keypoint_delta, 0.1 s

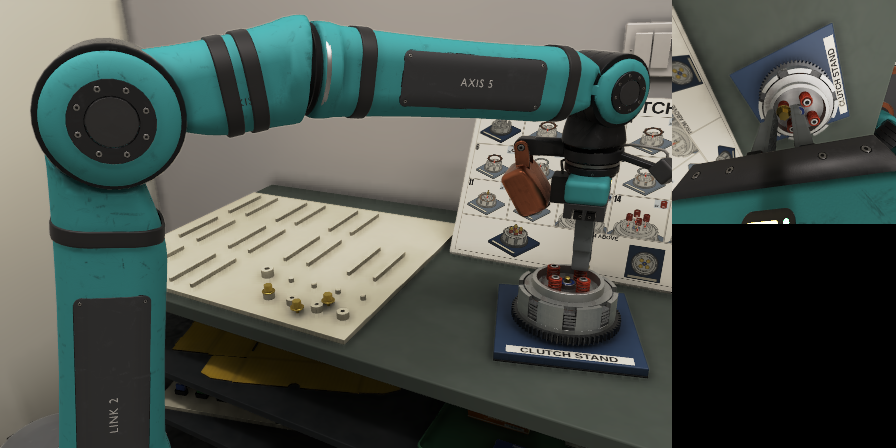R 309 348 705, 0 100 0, -46 0 -89, 20. Camera 1312, -2 37 93, 100 6 0

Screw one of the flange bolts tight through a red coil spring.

R500500500491499483509499518
